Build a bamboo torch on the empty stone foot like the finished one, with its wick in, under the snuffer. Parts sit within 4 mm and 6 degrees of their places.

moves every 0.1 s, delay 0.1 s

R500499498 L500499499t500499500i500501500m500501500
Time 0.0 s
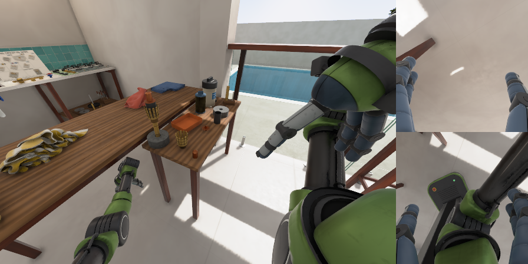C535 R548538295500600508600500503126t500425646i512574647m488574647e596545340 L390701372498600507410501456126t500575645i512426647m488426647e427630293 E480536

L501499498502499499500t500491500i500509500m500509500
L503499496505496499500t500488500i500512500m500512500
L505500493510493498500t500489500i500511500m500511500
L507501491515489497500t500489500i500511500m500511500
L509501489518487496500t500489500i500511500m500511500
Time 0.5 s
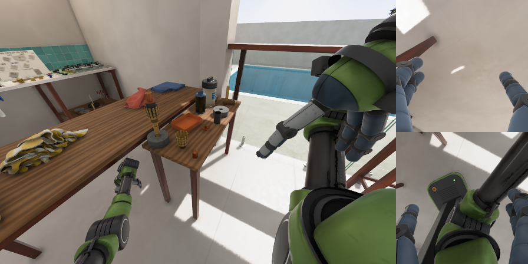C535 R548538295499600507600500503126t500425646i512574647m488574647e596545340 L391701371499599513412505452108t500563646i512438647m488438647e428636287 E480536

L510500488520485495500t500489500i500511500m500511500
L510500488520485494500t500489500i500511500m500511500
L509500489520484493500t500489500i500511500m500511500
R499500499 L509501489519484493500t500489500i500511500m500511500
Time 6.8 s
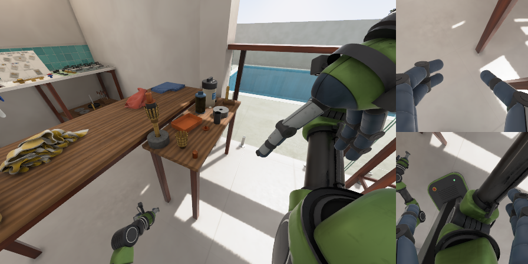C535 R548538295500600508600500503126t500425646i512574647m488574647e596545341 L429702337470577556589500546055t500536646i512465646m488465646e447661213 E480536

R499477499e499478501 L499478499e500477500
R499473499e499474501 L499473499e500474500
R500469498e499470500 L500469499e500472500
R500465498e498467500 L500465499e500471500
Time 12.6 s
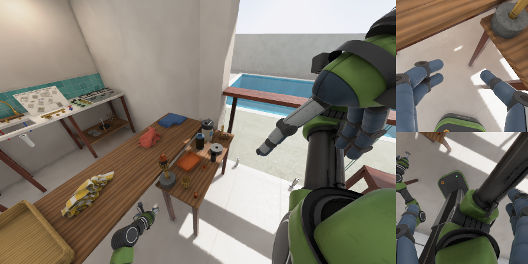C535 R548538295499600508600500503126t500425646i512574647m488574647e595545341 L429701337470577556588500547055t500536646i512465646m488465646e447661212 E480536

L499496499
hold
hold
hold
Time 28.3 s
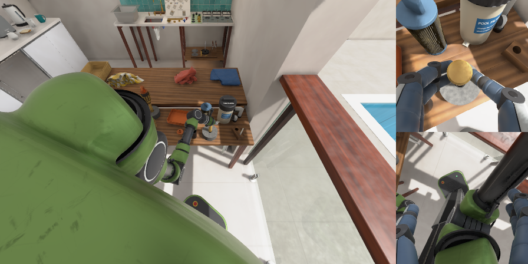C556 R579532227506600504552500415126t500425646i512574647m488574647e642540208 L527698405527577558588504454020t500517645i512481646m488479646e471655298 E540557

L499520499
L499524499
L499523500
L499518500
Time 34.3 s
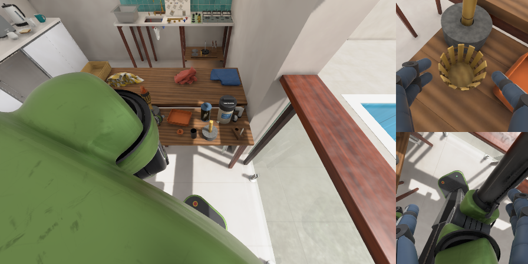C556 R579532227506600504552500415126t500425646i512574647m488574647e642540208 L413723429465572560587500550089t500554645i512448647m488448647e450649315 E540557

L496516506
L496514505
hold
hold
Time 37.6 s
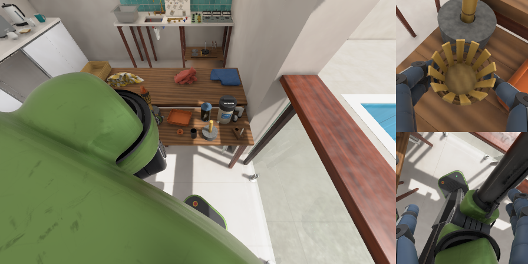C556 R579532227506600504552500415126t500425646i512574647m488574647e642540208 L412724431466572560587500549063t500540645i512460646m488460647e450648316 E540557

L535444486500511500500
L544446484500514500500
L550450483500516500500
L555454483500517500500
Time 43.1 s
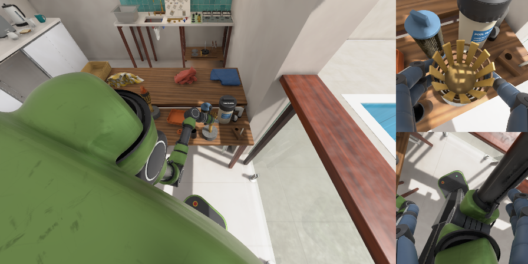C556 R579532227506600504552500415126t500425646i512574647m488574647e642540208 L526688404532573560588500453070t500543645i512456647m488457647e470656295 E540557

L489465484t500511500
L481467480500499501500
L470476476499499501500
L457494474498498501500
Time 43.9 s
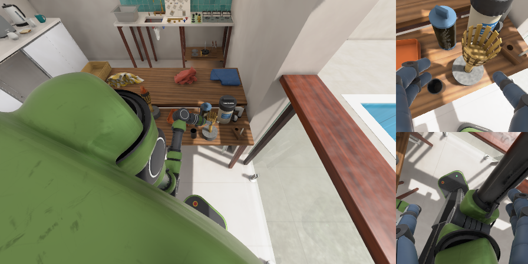C556 R579532227506600504552500415126t500425646i512574647m488574647e642540208 L507682392529575559590500456092t500555645i512447647m488447647e466657282 E540557

L458557497493490503500
L465561503493488503500
L472562507493487503500
L480554509494488503500
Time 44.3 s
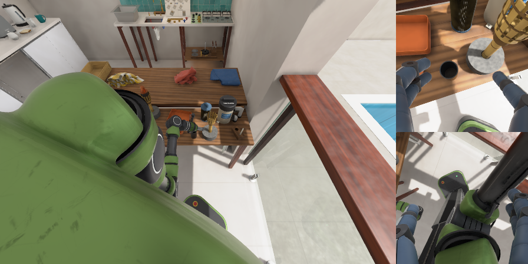C556 R579532227506600504552500415126t500425646i512574647m488574647e642540208 L494700392521580556594499465092t500555645i512446647m488447647e466657280 E540557

L487544509496491502500
L493528507
L496515503499497501500
hold
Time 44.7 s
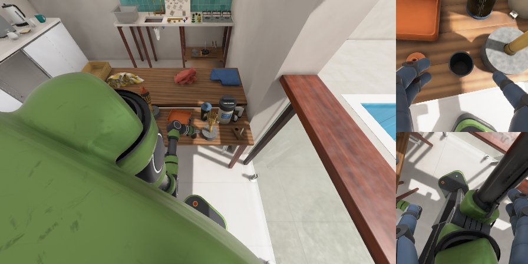C556 R579532227506600504552500415126t500425646i512574647m488574647e642540208 L490713394515583554597500474092t500555645i512446647m488447647e466657283 E540557

L499501500
hold
hold
hold
L500504502t500495501i500503500m500503500
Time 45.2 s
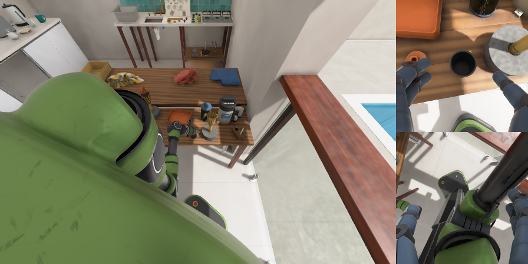C556 R579532227506600504552500415126t500425646i512574647m488574647e642540208 L490714394514583554597500475092t500555645i512446647m488447647e466657283 E540557

L501509505t500488501i500511500m500511500
L502514507t500489500i500511500
L503518509t500497500i500502500m500502500
L503519509t500499500i500502500m500502500
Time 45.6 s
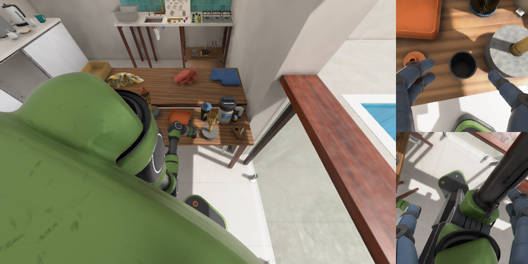C556 R579532227506600504552500415126t500425646i512574647m488574647e642540208 L491717396514583554597500475073t500545646i512455647m488455647e466657286 E540557

L502519508t500498500i500502500m500502500
L501515507t500492499i500507499m500507499
L501512505t500499500i500501500m500501500
L501509504t500494500i500505500m500505500
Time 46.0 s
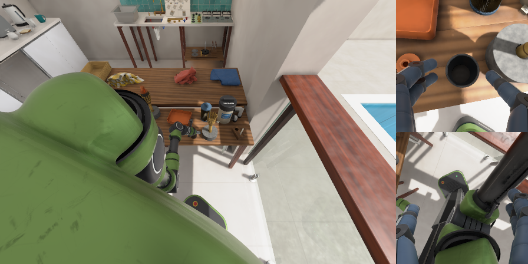C556 R579532227506600504552500415126t500425646i512574647m488574647e642540208 L492722399514583554597500475066t500542645i512458646m488458646e466656289 E540557

L500508503t500502500i500499500m500499500
hold
hold
L499501500
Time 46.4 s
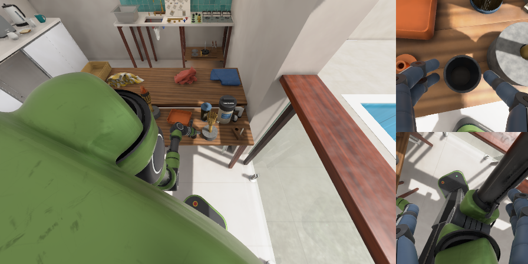C556 R579532227506600504552500415126t500425646i512574647m488574647e642540208 L492725400514583554597500475067t500542645i512458647m488458647e466656290 E540557

hold
hold
Lt500496500i500504500m500504500
Lt500495500i500505500m500505500
Lt500495500i500505500m500505500
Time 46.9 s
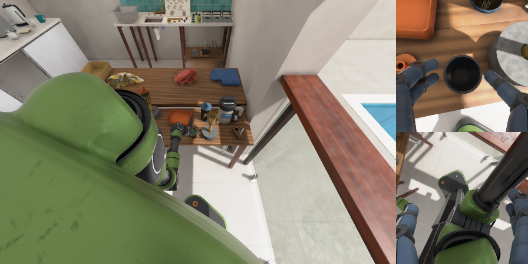C556 R579532227506600504552500415126t500425646i512574647m488574647e642540208 L492725400514583554597500475063t500540645i512460646m488460646e466656291 E540557

Lt500495500i500505500m500505500
Lt500495500i500505500m500505500
Lt500495500i500505500m500505500
Lt500495500i500505500m500505500
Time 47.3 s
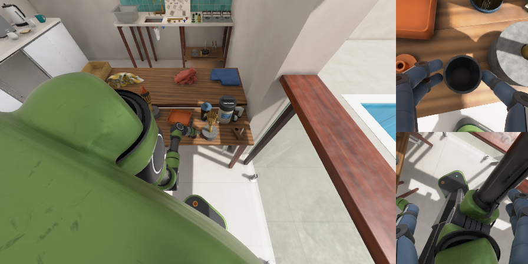C556 R579532227506600504552500415126t500425646i512574647m488574647e642540208 L492725400514583554597500475052t500535645i512466647m488466647e466656291 E540557

Lt500495500i500505500m500505500
Lt500499500i500505500m500505500
Lt500498500i500501500m500501500
Lt500492498i500504499m500505499
Lt500487497i500507498m500508498
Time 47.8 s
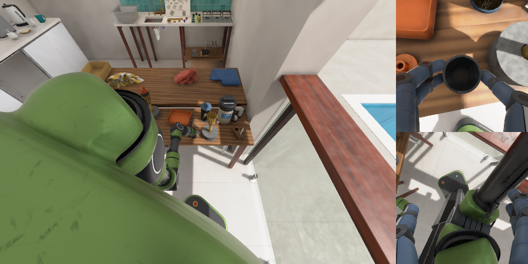C556 R579532227506600504552500415126t500425646i512574647m488574647e642540208 L492725400514583554597500475048t500533646i512468647m488468647e466656291 E540557

L499498500t500486496i500510498m500510498
L499490500t500486497i500511498m500511498
L499478500t500487497
L498461500
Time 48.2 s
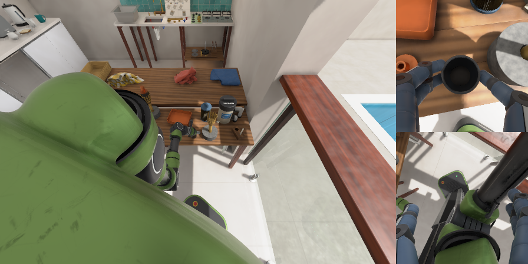C556 R579532227506600504552500415126t500425646i512574647m488574647e642540208 L492723400514583554597500475046t500531645i512469646m488468647e466656290 E540557

L497446501500501500500
L497434502
L498428502500502500500
L501425502500502500500
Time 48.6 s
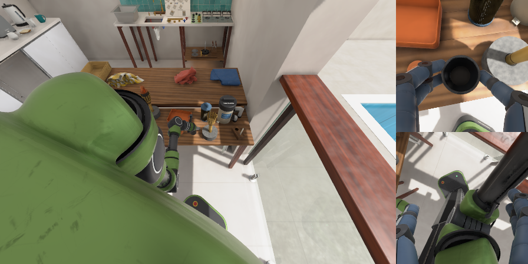C556 R579532227506600504552500415126t500425646i512574647m488574647e642540208 L491705400514583554597500474046t500531645i512469646m488468647e466657289 E540557

L503424503500503500500
L507424504500504500500
L511425504500504500500
L516427504500504500500
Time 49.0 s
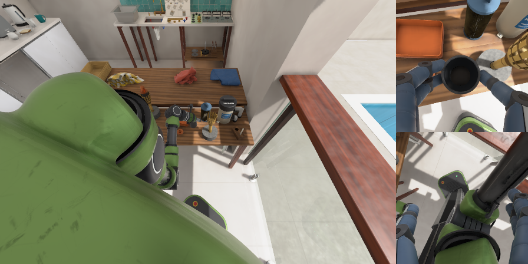C556 R579532227506600504552500415126t500425646i512574647m488574647e642540208 L493681402516583553596500471046t500531645i512469646m488468647e466656293 E540557

L522428504500504499500
L530432504
L538437504500503500500
L549449504500502500500
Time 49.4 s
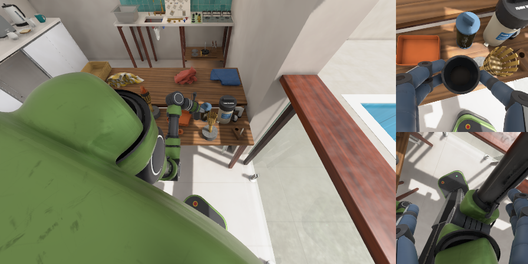C556 R579532227506600504552500415126t500425646i512574647m488574647e642540208 L502660403518583553595500467046t500531645i512469646m488468647e468654303 E540557

L558462504
L560482503
L556500503
L539514501
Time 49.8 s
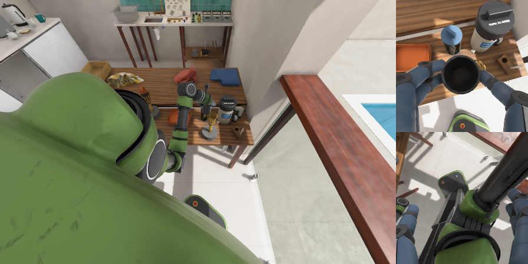C556 R579532227506600504552500415126t500425646i512574647m488574647e642540208 L520652404518583553594500467046t500531645i512469646m488468647e474652311 E540557

L522519500
L509516499
hold
hold
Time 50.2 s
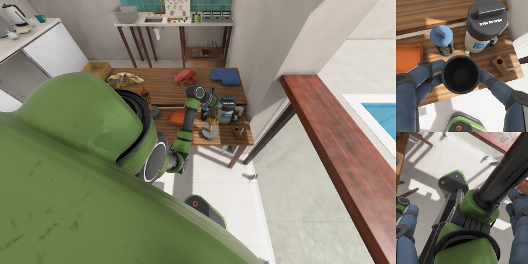C556 R579532227506600504552500415126t500425646i512574647m488574647e642540207 L526657405519583553594500466046t500531645i512469646m488468647e475652309 E540557

hold
L499500500
hold
L499500500
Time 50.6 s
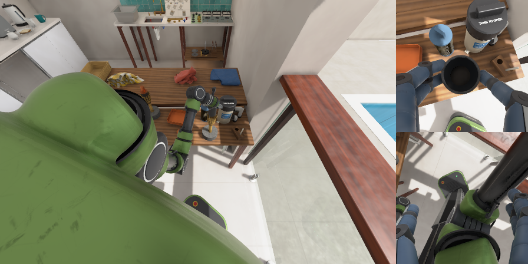C556 R579532227506600504552500415126t500425646i512574647m488574647e642540208 L526657405519583553594500466046t500531645i512469646m488468647e475652309 E540557

L500503500498501501500
L501507501496500501500
L501510501496500501500
L501512500497500501500
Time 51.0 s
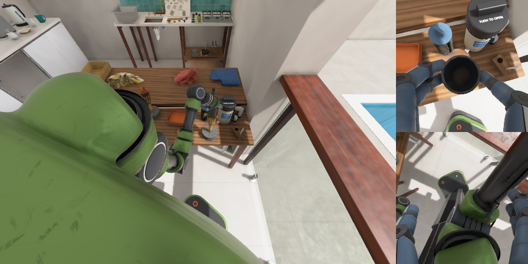C556 R579532227506600504552500415126t500425646i512574647m488574647e642540208 L526659405518585550594500466046t500531645i512469646m488468647e475652310 E540557

L500514500
L499515499
L499522499
L499529498
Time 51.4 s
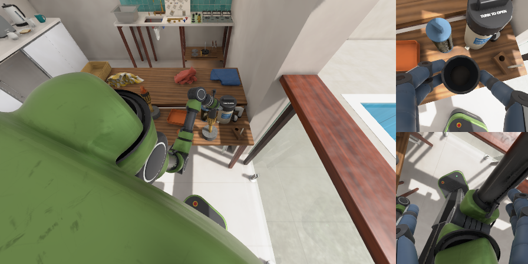C556 R579532227506600504552500415126t500425646i512574647m488574647e642540207 L526664405518585549594500466046t500531645i512469646m488468647e475652309 E540557

L499534498
L499534499
L499529499
L499522499
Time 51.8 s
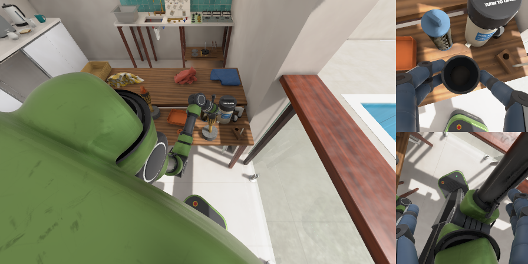C556 R579532227506600504552500415126t500425646i512574647m488574647e642540208 L527675405518585549594500466046t500531645i512469646m488468647e474653305 E540557

L499513499
hold
hold
hold
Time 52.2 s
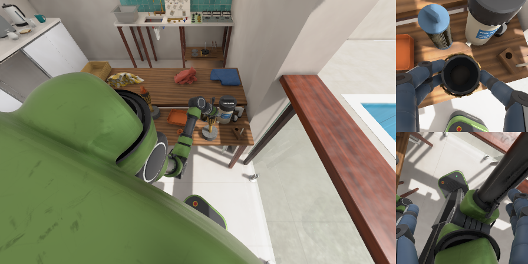C556 R579532227506600504552500415126t500425646i512574647m488574647e642540208 L527678405518585549594500466046t500531645i512469646m488468647e474654305 E540557

hold
hold
L499500500t500494499i500505499m500506499
Lt500501500i500501500m500501500
L498498499t500502500i500498500m500498500
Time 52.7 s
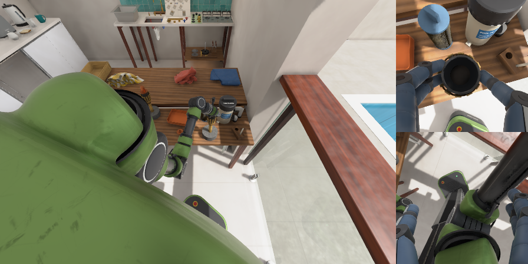C556 R579532227506600504552500415126t500425646i512574647m488574647e642540208 L527678405518585549594500466047t500532645i512468646m488468647e474654305 E540557

L498495498t500502500i500497500m500497500
L497488495t500503500i500496500m500496500
L495480492t500508500i500492500m500492500
L492473488499499500500t500510500i500491500m500491500
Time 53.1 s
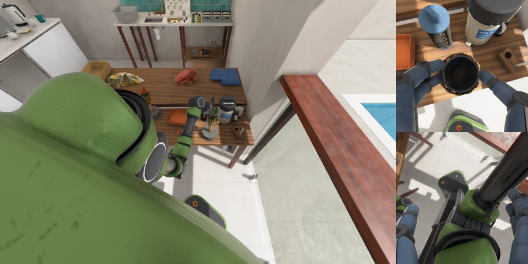C556 R579532227506600504552500415126t500425646i512574647m488574647e642540208 L526675404518585549594500466055t500536645i512464646m488464647e474654304 E540557

L486470485498498500500
L471474485495495500500
L455483486492493500500t500502501
L442497490488490501500
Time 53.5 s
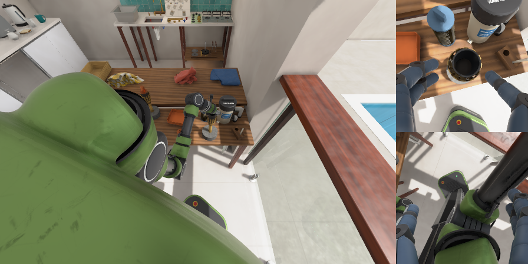C556 R579532227506600504552500415126t500425646i512574647m488574647e642540208 L519667399516587546595499470070t500544645i512458646m488457647e472654303 E540557

L436510494486489501500
L435523499485487502500
L437532503485486502500
L441540505485485502500
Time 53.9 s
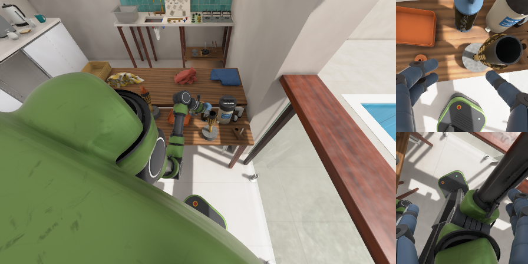C556 R579532227506600504552500415126t500425646i512574647m488574647e642540208 L500672398509594534598496482070t500544646i512458646m488457647e468654303 E540557

L444544507485484502500
L448548509487484502500
L451552511488485502500
L455555512489486501500
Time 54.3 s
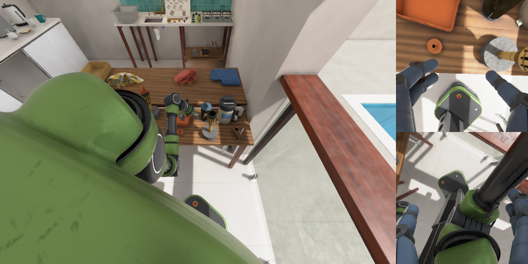C556 R579532227506600504552500415126t500425646i512574647m488574647e642540208 L483687401503598521600497500070t500544646i512458646m488457647e465654306 E540557

L458557513490487501500
L461559513492488501500
L464561514493490501500
L467561514494491501500
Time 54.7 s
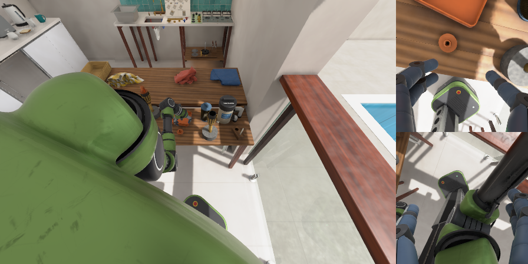C556 R579532227506600504552500415126t500425646i512574647m488574647e642540208 L471705405500599511599498513070t500544646i512458646m488457647e463652311 E540557

L471560514495493501500
L478553511496495501500
L484543508
L491527504499498500500
